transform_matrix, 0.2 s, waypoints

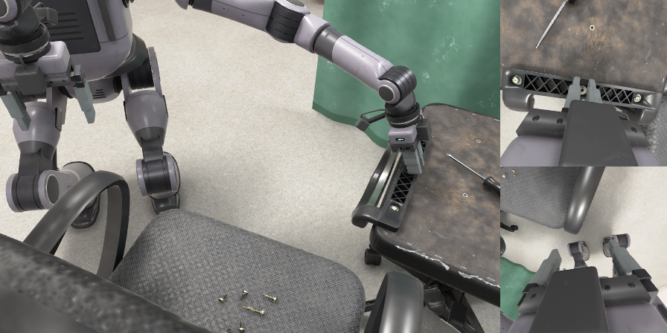R 398 65 782, 0 0 -100, 0 -100 0, 94. L 410 770 545, 29 34 -89, 78 -63 1, 16. Camera 974 285 1224, -67 12 -73, 18 98 0
right matrix: 1.000 -0.001 0.001 0.398 -0.001 -1.000 0.001 0.065 0.001 -0.001 -1.000 0.782; gripper: 0.094
left matrix: 0.560 0.776 0.292 0.410 0.696 -0.631 0.343 0.770 0.450 0.011 -0.893 0.545; gripper: 0.016

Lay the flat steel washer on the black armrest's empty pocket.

right matrix: 1.000 -0.001 0.000 0.398 -0.001 -1.000 0.001 0.065 0.000 -0.001 -1.000 0.782
left matrix: 0.560 0.776 0.291 0.410 0.700 -0.631 0.335 0.770 0.443 0.016 -0.896 0.544; gripper: 0.031
